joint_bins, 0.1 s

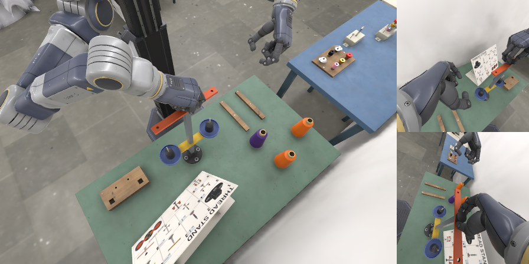R joints 58 80 -63 109 101 -84 -16, 411 -147 446, -2 1 -100, 38 92 0, 23, tips 15 29 124, 24 67 125, 6 66 125, -10 42 57, -22 42 51. L joints 62 64 -59 119 85 -77 45, 415 106 463, -16 -60 -79, -96 26 0, 23, tips 17 -20 107, 17 -73 108, 6 -44 74, -10 -40 66, -21 -39 60. Torso joints 691. Base. Camera 657 -281 900, -33 23 -92, 61 79 -1

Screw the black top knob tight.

130 129 127 132 123 130 140 21 128 128 128 128 128 128 128 128 128 128 128 128 128 128 128 128 128 128 128 128 128 128 61 128 128 128 128 128 128 128 128 128 128 128 128 128 128 128 128 128 128 128
